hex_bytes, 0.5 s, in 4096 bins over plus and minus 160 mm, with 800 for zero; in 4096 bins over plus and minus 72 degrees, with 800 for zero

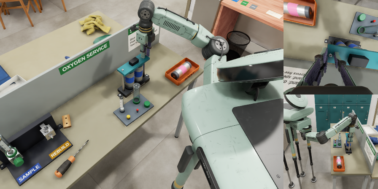R 35 768 899, 1 100 0, -57 0 -82, 19. Base. Camera 961, 2 78 63, 100 -3 0

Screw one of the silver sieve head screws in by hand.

7FB8068007FE7FF7F8F1F800800800
